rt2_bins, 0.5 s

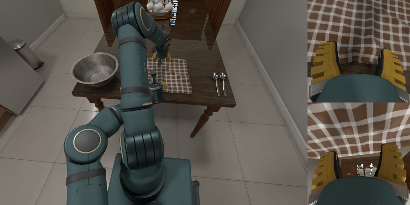R 29 -822 821, 2 -40 -91, 100 5 0, 67. L 51 -588 821, 6 -81 -58, -100 -7 0, 67. Head -85 56. Camera 16 -71 1406, 5 -56 -83, -100 -9 0

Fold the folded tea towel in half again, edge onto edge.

0 147 109 128 126 128 128 61 128 128 128 128 128 128 62 128 128
